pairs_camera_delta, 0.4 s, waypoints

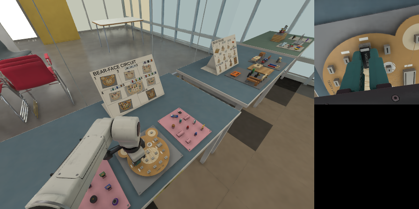R -92 241 538, 0 74 67, -63 -52 57, 14. Base. Camera 585, 0 -74 -67

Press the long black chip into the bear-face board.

position x=+0 y=+4 z=+4 rotation rx=+0.2 ry=-0.6 rz=-0.6 grip=+15 | base forward=+0 left=+0 turn_left=+0.0
